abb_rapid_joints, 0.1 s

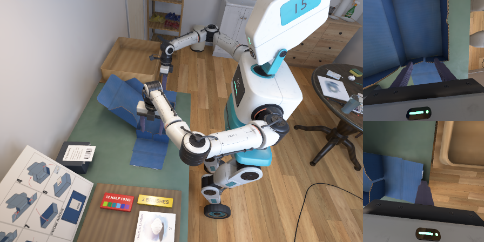R joints 93 52 -101 92 97 -77 41, 499 -269 33, 1 11 -99, -3 -99 -11, 0. L joints 93 29 -91 88 92 -90 -33, 504 126 81, 2 0 -100, -100 3 -2, 74. Torso joints 349. Base. Camera 397 710 826, -3 -67 -74, -99 -8 11
T_ROB_R: MoveAbsJ [93.4,51.5,-100.9,91.8,96.6,-77.5,41.0], vmax, fine, tool0;
T_ROB_R: g_MoveTo 0.0;
T_ROB_L: MoveAbsJ [92.7,29.2,-91.0,88.3,91.8,-89.8,-32.6], vmax, fine, tool0;
T_ROB_L: g_MoveTo 73.6;
Set_torso [348.8];
Set_base [0.0,0.0,0.0];

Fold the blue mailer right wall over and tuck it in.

T_ROB_R: MoveAbsJ [92.7,53.6,-96.8,90.7,103.5,-76.5,37.0], vmax, fine, tool0;
T_ROB_R: g_MoveTo 0.3;
T_ROB_L: MoveAbsJ [91.4,29.3,-91.8,88.3,91.4,-89.0,-32.8], vmax, fine, tool0;
T_ROB_L: g_MoveTo 74.6;
Set_torso [347.9];
Set_base [0.0,0.1,0.0];
